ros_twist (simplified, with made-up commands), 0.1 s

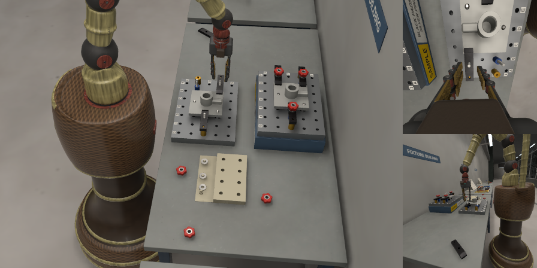R 453 227 128, 0 0 -100, -100 0 0, 39. Base. Camera 494 -1280 1427, -5 67 -74, 100 8 0

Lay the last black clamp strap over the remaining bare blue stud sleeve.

twist: {linear: {x: -0.043, y: 0.216, z: 0.004}, angular: {x: 0.00, y: -0.01, z: 0.46}}
gripper: {position: 0.042}
cmd_vel: {linear: {x: 0.000, y: 0.000}, angular: {z: 0.00}}
